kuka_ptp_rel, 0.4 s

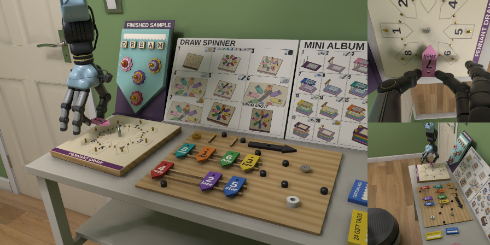R joints 4 73 17 89 -39 25 -130, 728 98 77, -3 1 -100, -97 23 3, 30, tips 0 -28 176, 30 95 176, 0 24 178, -30 95 176. Torso joints 817. Camera -135 -589 495, 84 36 -40, 36 -93 -8

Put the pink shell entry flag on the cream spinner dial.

PTP_REL {A1 -0.65, A2 1.86, A3 0.24, A4 -2.14, A5 -0.44, A6 0.89, A7 -0.76}
GRIP(15.2)
